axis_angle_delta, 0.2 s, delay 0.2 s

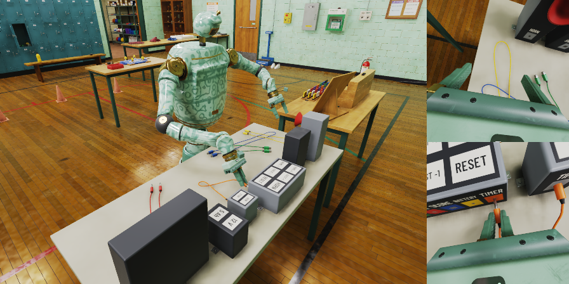R 590 -314 54, 56 0 -83, 1 -100 0, 13. L 445 309 161, 55 -1 -83, 0 -100 1, 110. Base. Camera 1096 -1084 754, -59 66 -47, 75 66 -1

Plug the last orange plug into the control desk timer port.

right position: 0.5 0.1 0.0; rotation: 0.23 -0.90 0.37 0.3; gripper: 0.0
left position: 0.0 0.0 0.0
base: 0.0 0.0 0.0
